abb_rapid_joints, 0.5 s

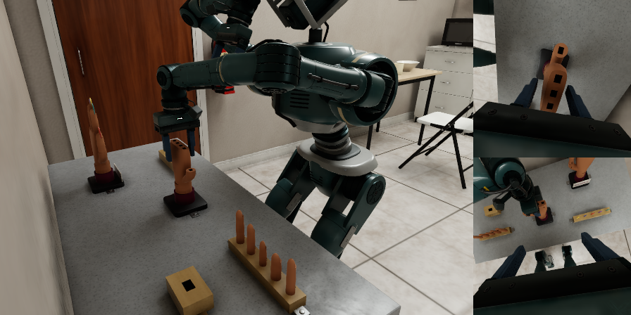R joints 136 33 -79 126 -63 97 -83, 294 -86 368, 43 0 -90, -1 -100 0, 110. L joints 107 6 -104 81 -71 81 -18, 463 -30 162, 0 0 -100, 100 2 0, 56. Torso joints 310. Base. Camera 740 773 510, -45 -80 -40, -87 50 -3
T_ROB_R: MoveAbsJ [135.7,33.2,-79.4,125.8,-63.2,97.2,-83.3], vmax, fine, tool0;
T_ROB_R: g_MoveTo 110.0;
T_ROB_L: MoveAbsJ [107.1,6.2,-104.5,81.0,-71.1,81.1,-17.8], vmax, fine, tool0;
T_ROB_L: g_MoveTo 55.6;
Set_torso [310.3];
Set_base [0.0,0.0,0.0];

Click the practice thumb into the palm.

T_ROB_R: MoveAbsJ [135.6,33.1,-79.5,125.8,-63.2,97.2,-83.3], vmax, fine, tool0;
T_ROB_L: MoveAbsJ [110.2,7.8,-104.4,81.9,-68.4,82.5,-18.7], vmax, fine, tool0;
T_ROB_L: g_MoveTo 39.6;
Set_base [-0.2,-0.2,0.0];
